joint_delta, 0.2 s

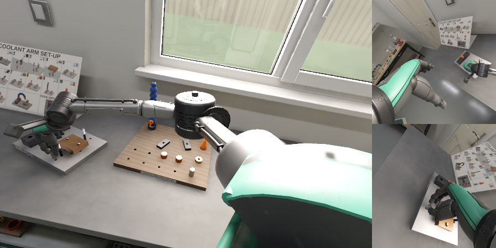R joints 92 38 -91 75 64 -50 35, 687 -175 60, 1 -1 -100, 98 18 1, 10, tips 15 35 125, 24 59 125, 6 60 125, -11 43 56, -22 42 51. L joints 122 -4 -49 55 51 -112 45, 555 -38 488, 0 0 -100, -100 0 0, 96, tips 15 12 123, 21 -106 124, 4 -106 125, -13 -107 122, -28 -104 102. Torso joints 199. Base. Head -53 26. Camera 136 -74 487, 45 -72 -53, -79 -60 14

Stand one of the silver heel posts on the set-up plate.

R503502502506500494502490t500510497i499496499m500495498r500500500l500500500 L500500500501500499500500 B500500500
